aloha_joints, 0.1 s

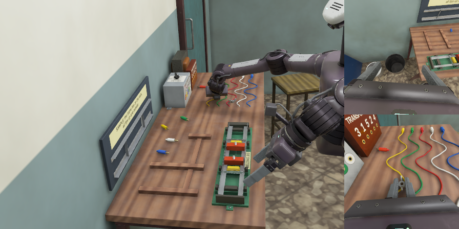R joints 80 38 -103 33 -52 -38 -26, 666 -611 19, 25 -76 -60, -95 -32 1, 16. L joints 100 140 -43 143 -83 30 -78, 266 437 302, 68 5 -73, -1 -100 -8, 110. Torso joints 692. Base. Camera 120 1236 854, 36 -82 -44, -93 -36 -9
[1.744, 2.439, -0.755, 2.504, -1.452, 0.524, -1.353, 1.00, 1.399, 0.660, -1.803, 0.581, -0.909, -0.658, -0.449, 0.15, 0.692, 0.000, 0.000, 0.000]

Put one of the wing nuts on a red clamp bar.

[1.745, 2.440, -0.756, 2.504, -1.452, 0.524, -1.354, 1.00, 1.425, 0.680, -1.800, 0.615, -0.935, -0.670, -0.444, 0.00, 0.692, 0.000, 0.000, 0.000]
